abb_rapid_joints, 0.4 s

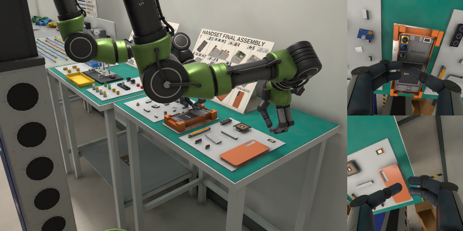R joints 26 7 92 40 -103 87, 484 -337 93, 0 0 -100, -26 -97 0, 10, tips 0 -14 129, 12 13 131, -12 13 131. L joints -20 4 88 38 -77 108, 466 13 48, 0 0 -100, 4 -100 0, 12, tips 0 15 129, 12 -14 131, -12 -14 130. Torso joints 735. Base. Camera -229 -817 527, 54 73 -43, 80 -60 -2
T_ROB_R: MoveAbsJ [25.7,6.7,91.7,40.5,-103.2,87.0], vmax, fine, tool0;
T_ROB_R: g_MoveTo 10.3;
T_ROB_R: Set_thumb [0.0,-14.2,129.1];
T_ROB_R: Set_index [11.5,13.2,130.8];
T_ROB_R: Set_middle [-11.5,13.1,130.8];
T_ROB_L: MoveAbsJ [-19.7,3.9,87.6,37.9,-77.2,108.1], vmax, fine, tool0;
T_ROB_L: g_MoveTo 11.8;
T_ROB_L: Set_thumb [0.0,15.2,129.2];
T_ROB_L: Set_index [11.5,-14.0,130.7];
T_ROB_L: Set_middle [-11.5,-13.5,130.1];
Set_torso [734.7];
Set_base [0.0,0.0,0.0];

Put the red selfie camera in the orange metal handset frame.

T_ROB_R: MoveAbsJ [25.7,6.6,91.8,40.5,-103.3,87.0], vmax, fine, tool0;
T_ROB_R: g_MoveTo 10.2;
T_ROB_R: Set_thumb [0.0,-14.3,129.1];
T_ROB_R: Set_index [11.5,12.6,131.0];
T_ROB_R: Set_middle [-11.5,12.6,131.0];
T_ROB_L: MoveAbsJ [-19.1,2.9,88.6,37.9,-77.7,107.7], vmax, fine, tool0;
T_ROB_L: g_MoveTo 10.5;
T_ROB_L: Set_thumb [0.0,14.2,128.2];
T_ROB_L: Set_index [11.5,-13.0,129.7];
T_ROB_L: Set_middle [-11.5,-13.2,130.0];
Set_base [0.1,0.0,0.0];
